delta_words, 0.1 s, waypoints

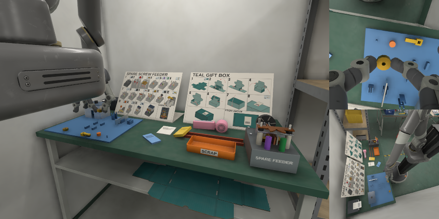R -279 185 696, 0 100 0, -97 0 26, 20, tips 0 -24 175, 30 95 177, 0 20 178, -30 95 176. Base. Camera 1130, 0 27 96, 100 1 0

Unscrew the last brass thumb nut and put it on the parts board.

R left 46 down 21 away 15 tipaway 0 close 14t500512496i500500500m500484494r500502500 B500500500
